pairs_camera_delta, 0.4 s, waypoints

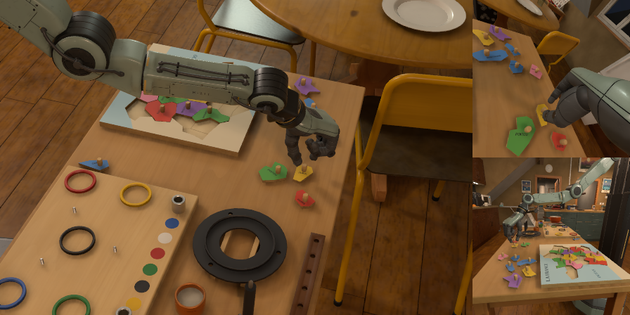R 153 -2 1426, -4 73 68, 90 -27 34, 9, tips 19 36 149, 21 77 151, 8 52 90, -14 49 79. Base. Camera 1019, 4 -73 -68

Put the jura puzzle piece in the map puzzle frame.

position x=-1 y=+11 z=+10 rotation rx=-0.1 ry=+0.1 rz=+0.0 grip=-1 thumb thumb_x=+0 thumb_y=+0 thumb_z=+0 index index_x=+0 index_y=+0 index_z=+0 middle middle_x=+0 middle_y=+0 middle_z=+0 ring ring_x=+0 ring_y=+0 ring_z=-1
